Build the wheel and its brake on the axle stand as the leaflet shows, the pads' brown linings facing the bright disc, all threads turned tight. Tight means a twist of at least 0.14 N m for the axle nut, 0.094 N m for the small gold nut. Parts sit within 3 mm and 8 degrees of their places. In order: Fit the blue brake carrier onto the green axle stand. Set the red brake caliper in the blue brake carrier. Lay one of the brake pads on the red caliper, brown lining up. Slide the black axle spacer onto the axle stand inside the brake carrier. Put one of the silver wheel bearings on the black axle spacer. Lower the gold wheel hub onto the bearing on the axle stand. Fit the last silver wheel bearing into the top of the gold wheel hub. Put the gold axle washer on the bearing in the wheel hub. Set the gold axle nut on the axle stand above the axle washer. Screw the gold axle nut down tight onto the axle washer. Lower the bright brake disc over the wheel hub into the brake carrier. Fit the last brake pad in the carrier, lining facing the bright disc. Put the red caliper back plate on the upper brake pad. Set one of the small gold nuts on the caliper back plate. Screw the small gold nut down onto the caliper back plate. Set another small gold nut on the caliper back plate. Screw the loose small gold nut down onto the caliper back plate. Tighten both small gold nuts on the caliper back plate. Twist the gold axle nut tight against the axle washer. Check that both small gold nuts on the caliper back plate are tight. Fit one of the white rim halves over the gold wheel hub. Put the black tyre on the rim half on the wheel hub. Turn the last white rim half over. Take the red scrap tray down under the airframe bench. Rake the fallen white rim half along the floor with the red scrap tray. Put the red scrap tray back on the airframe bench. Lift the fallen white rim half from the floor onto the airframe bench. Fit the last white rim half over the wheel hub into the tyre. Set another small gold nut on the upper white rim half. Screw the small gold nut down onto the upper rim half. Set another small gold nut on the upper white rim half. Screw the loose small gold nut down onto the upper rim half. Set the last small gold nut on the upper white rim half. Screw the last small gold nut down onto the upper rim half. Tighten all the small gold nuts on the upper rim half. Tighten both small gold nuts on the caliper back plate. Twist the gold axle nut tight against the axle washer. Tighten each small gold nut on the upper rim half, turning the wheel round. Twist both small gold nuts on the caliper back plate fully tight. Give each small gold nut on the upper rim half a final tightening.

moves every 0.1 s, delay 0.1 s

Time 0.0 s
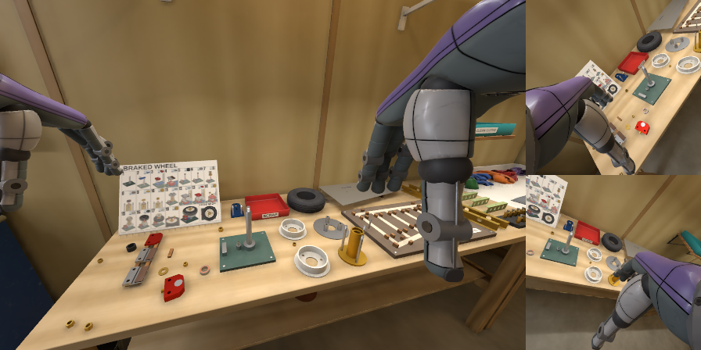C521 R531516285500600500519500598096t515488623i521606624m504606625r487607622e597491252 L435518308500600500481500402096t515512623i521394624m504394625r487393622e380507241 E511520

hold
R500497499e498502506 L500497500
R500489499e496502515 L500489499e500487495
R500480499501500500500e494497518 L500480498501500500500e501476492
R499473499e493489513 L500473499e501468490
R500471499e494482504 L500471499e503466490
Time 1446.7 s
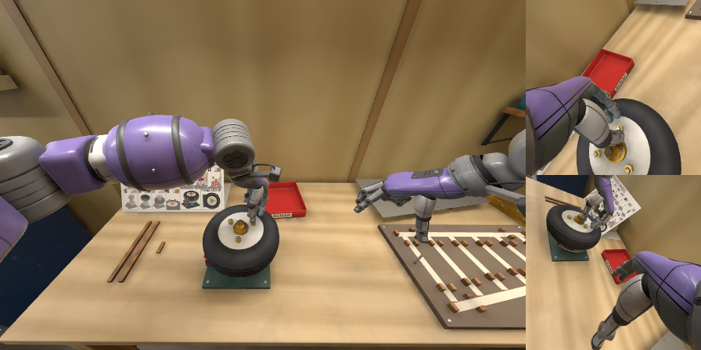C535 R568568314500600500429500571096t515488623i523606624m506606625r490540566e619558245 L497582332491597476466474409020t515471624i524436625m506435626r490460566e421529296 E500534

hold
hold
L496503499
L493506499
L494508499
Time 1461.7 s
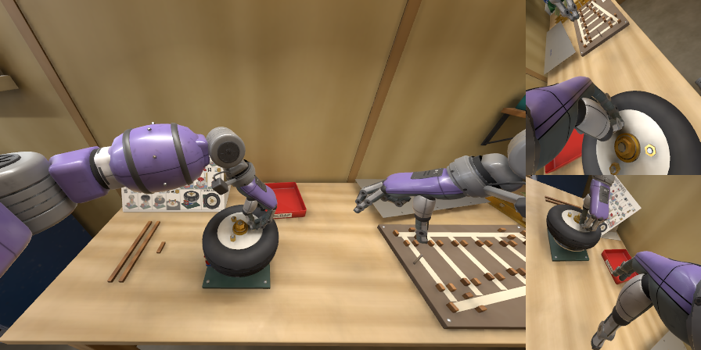C535 R568568314500600500429500571096t515488623i523606624m506606625r490540566e619558245 L496586328475597497404474487000t523455621i523445623m504445625r489457556e419533296 E500534

hold
hold
Lt498475486m501517490
Lt496483492i499505498m501512493r501501502
Lt493501500i500498501m501501498r501502506
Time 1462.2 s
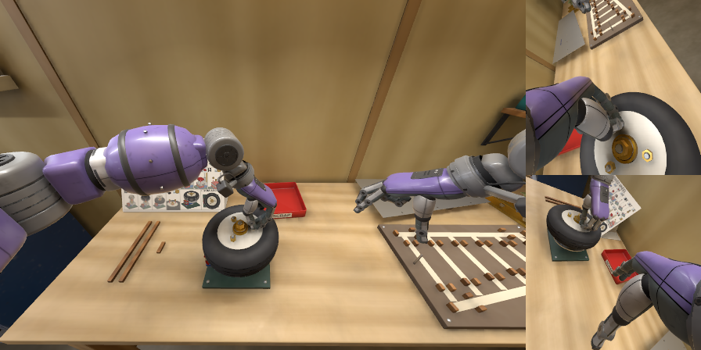C535 R568568314500600500429500571096t515488623i523606624m506606625r490540566e619558245 L496586328476597494406475477000t523455621i523445623m504445625r489457556e418533295 E500534

Lt492513503i501492502m502492500r501502507
Lt491516503i501492502m502491500r500502507
Lt491517503m501492501r500500505
Lt495511501m501497500
L499501500t495511501i501496501
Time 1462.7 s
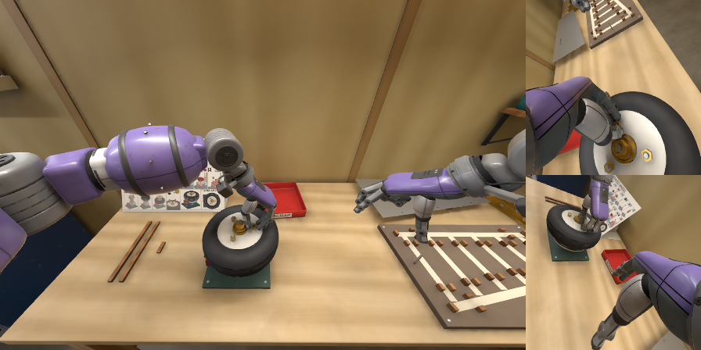C535 R568568314500600500429500571096t515488623i523606624m506606625r490540566e619558245 L496587328475597494406475477012t517465623i523439624m506437625r490460565e418533295 E500534

Lt496511502i501495502m500498501
Lt498507501i501497501m500499500
L498501501500500501500m499500500
Lt499507501m500501500
hold
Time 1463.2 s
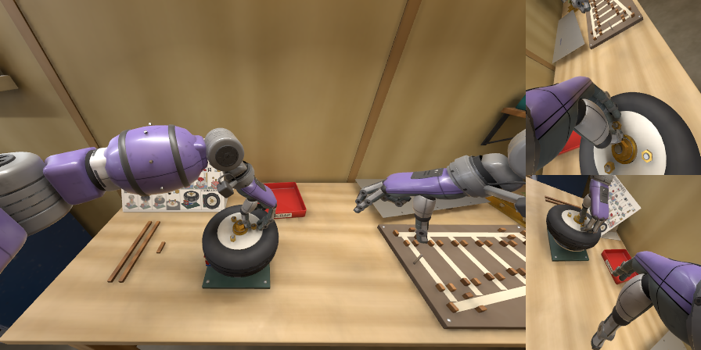C535 R568568314500600500429500571096t515488623i523606624m506606625r490540566e619558245 L496586328475597494406475477019t514470624i524436625m506435625r490459566e418533295 E500534

L498501501500498500500i500498501
L498500502500488500500t499507502
L498499503500477500500
L498500503500472500500e497493499
L498503502500472500500t500507501
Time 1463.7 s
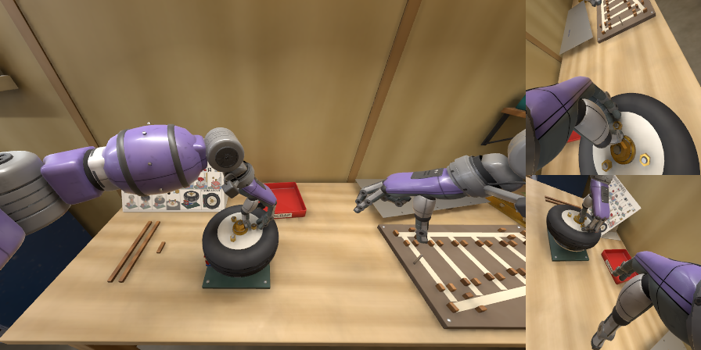C535 R568568314500600500429500571096t515488623i523606624m506606625r490540566e619558245 L496586329476597490411474462019t514470624i524436626m506436625r490459566e418533295 E500534

L498503501500482500500
Lt500505501i499498500
L497503500500499501500
Lt500503500i500497500
L498502500t500497500i501501500m500502500
